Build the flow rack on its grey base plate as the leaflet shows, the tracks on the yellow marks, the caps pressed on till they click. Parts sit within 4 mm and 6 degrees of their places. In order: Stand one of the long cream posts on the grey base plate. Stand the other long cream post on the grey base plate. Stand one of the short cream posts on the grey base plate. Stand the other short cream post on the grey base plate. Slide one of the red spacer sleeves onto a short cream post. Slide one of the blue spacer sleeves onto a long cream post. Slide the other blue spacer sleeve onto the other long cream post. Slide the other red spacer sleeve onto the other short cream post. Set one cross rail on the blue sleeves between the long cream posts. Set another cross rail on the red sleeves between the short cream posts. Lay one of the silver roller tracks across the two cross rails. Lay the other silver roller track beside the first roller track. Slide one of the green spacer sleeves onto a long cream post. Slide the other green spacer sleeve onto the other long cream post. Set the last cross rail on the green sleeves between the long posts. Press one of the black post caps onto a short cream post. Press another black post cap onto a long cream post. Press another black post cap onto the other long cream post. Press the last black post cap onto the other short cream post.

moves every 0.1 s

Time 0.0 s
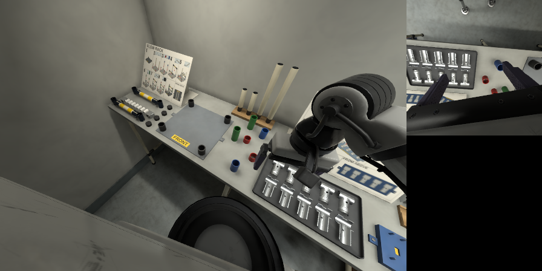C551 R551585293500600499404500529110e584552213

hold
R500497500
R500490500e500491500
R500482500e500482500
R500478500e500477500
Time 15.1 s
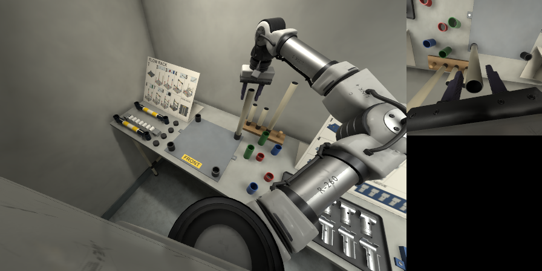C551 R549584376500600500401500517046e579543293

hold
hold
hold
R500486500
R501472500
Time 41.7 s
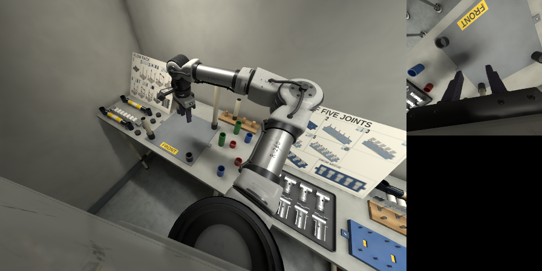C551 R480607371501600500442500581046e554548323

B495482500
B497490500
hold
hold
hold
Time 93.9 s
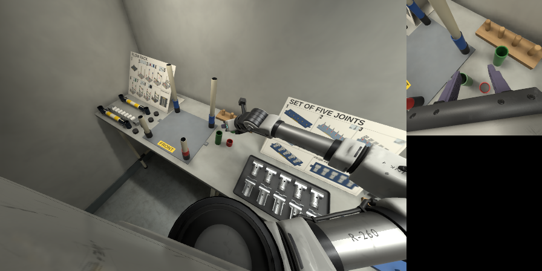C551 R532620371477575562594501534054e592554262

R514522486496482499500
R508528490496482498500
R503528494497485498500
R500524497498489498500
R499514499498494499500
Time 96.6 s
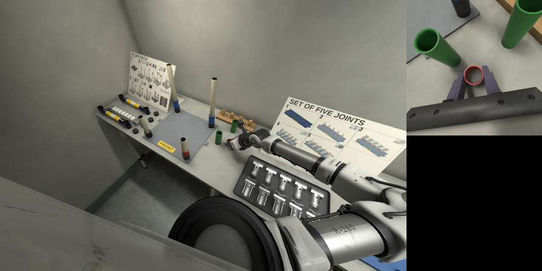C551 R535649367464579550582501558033e594569263

R500469500
R500458500500499500500
R500453500500497500500
R500449500500496500500
R498447500500496500500
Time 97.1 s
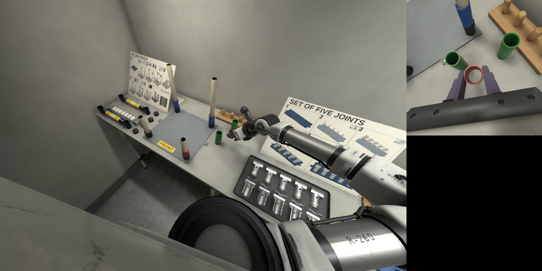C551 R535627367463579549580500560033e593558259

R492448500500496500500
R485451501500495500500
R472460504500495501500
R460471506500495501500
R451485506500495500500
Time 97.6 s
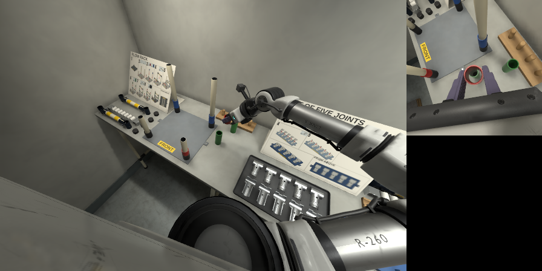C551 R526605368459579546575501566033e591548263

R448494506500495500500
R447499506500496500500e488492538
R446500507500496500500e489500540
R446500507500496500500e485498541
R446500506500496501500e483502542
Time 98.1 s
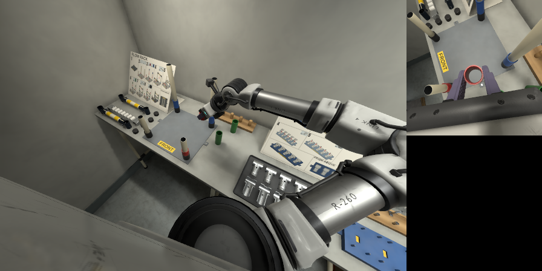C551 R496603372456580541569500573033e584544283

R446500506501496500500e482507543
R446500507501496500500
R446500507500496500500
R446500506500496500500
R446499506500496500500
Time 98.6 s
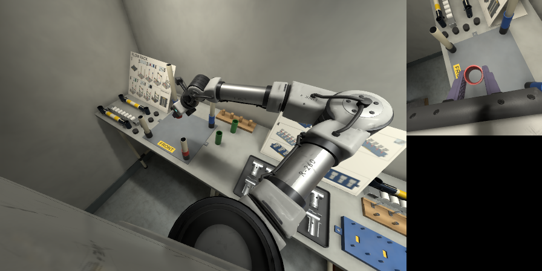C551 R467603375453580538563500578033e571544306

R447499507500496501500
R447500507501496501500e465514537
R446500506501496500500e465517535
R446500506500496500500e459509532
R447500506500496500500
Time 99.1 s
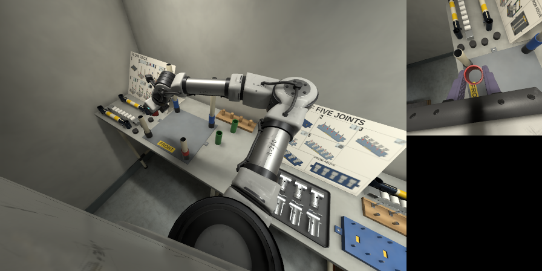C551 R438603379450579534557500582033e551548325

R452501505500497500500
R460503505501497500500
R474510503
R487516502500499501500
R496511501
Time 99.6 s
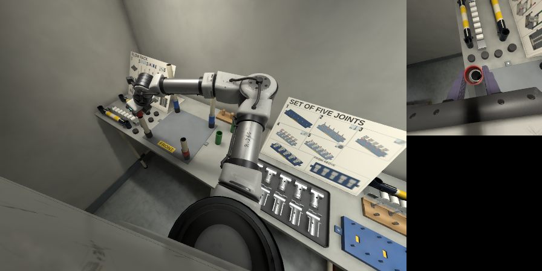C551 R420607381449579532553500585033e535551334

R499504500
hold
hold
hold
R501502500
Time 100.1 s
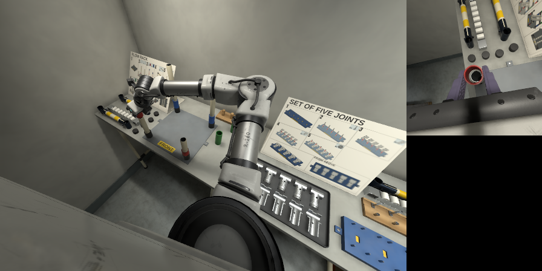C551 R420608381448579532553500585033e535551334

R501504500
R500505500
R500505500
R500505500
R500505500
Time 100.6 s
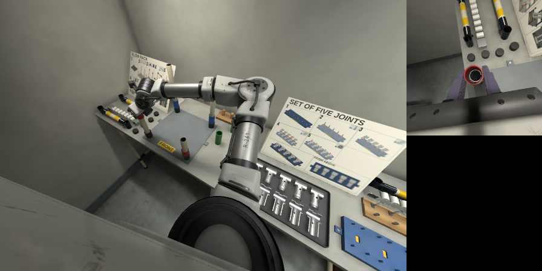C551 R420611382448579532553500585033e535553334

R500505500
R500504500
hold
R500501500
hold
hold
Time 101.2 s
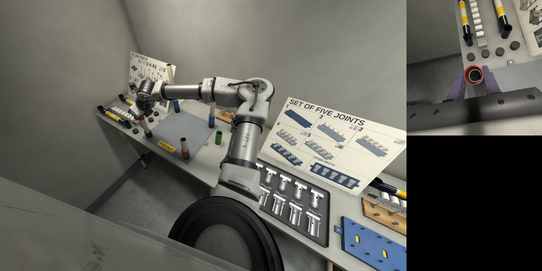C551 R420612382448579532553500585033e535553334

R500510500
R500522500
R500532499
R500537500
R500539500
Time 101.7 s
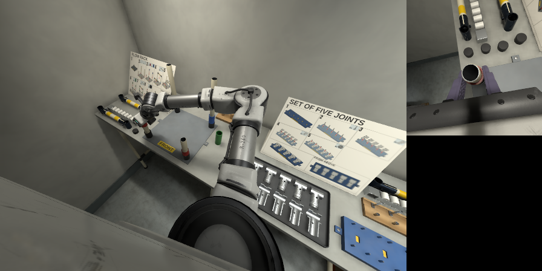C551 R420626382448579532553500585033e535560336

R500537500
R500530499
R500521499
R500510500
R500503500500500499500
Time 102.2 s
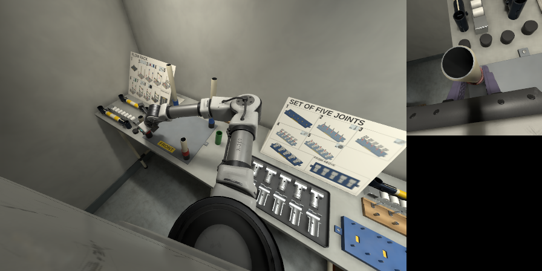C551 R420638382448579533553500585033e534568337

hold
hold
R501502500500500500521
hold
hold
hold
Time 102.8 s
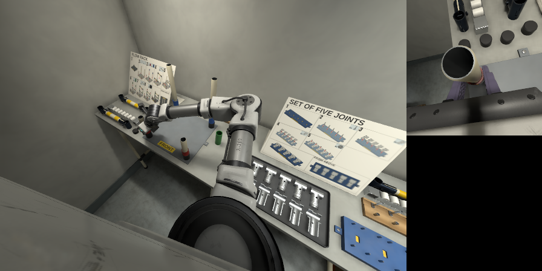C551 R420638382448579533553500585033e534568337

hold
hold
R500499500
hold
hold
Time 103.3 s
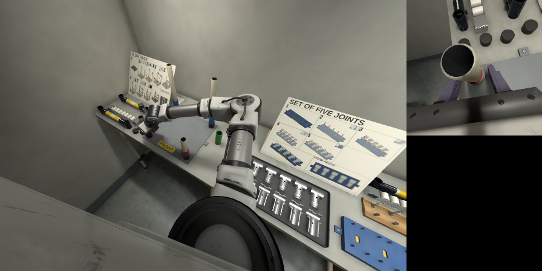C551 R420638381448579533553500585054e534568337

hold
R508487495e508487496
R517475490
R523467486
R526466485499499499484
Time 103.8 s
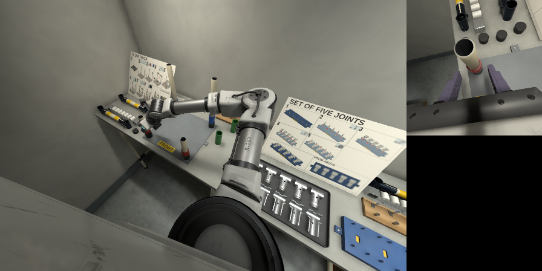C551 R427627377448579533553500585054e540560334

R533466486498499498500
R539466486498499497500
R543467485497498496500
R545468485497498496500
R547471485497498496500
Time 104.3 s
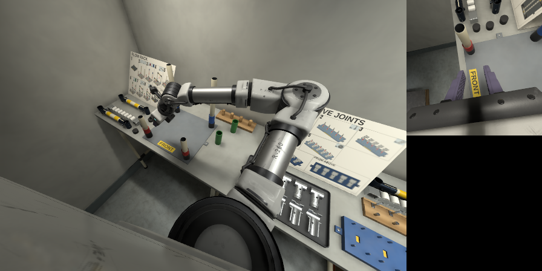C551 R449610369452583528551500586038e558548320

R548475485497498496500
R550479484497498496500
R553484484497498495500
R554490483497498495500
R555495483497498496500
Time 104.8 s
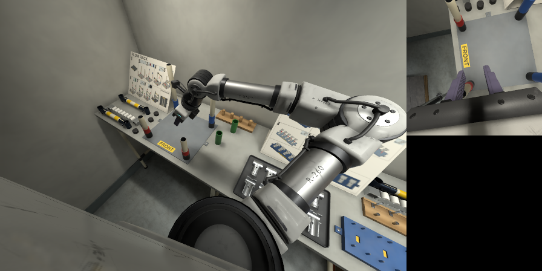C551 R476601360458588523548500588038e575545300

R555500483497497496500
R556502483497497496500
R556504482497498496500
R556506482498498495500
R555508483498498495500
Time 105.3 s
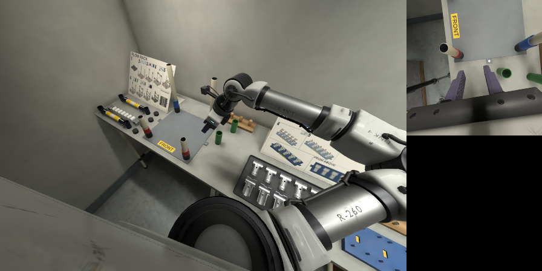C551 R506603351464592518544500590038e588550277

R555509483497498496500
R555511483497498496500
R552512484498498496500
R543510487498499496500
R532508490498499497500
